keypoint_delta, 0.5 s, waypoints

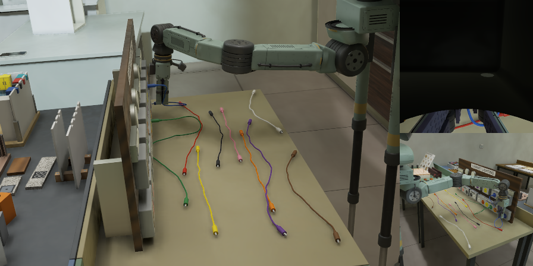R -185 659 1806, -11 99 -1, -9 0 100, 11. Base. Camera 723, -3 41 91, 100 7 0

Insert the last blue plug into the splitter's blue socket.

R493500499493500509495500488 B500500500
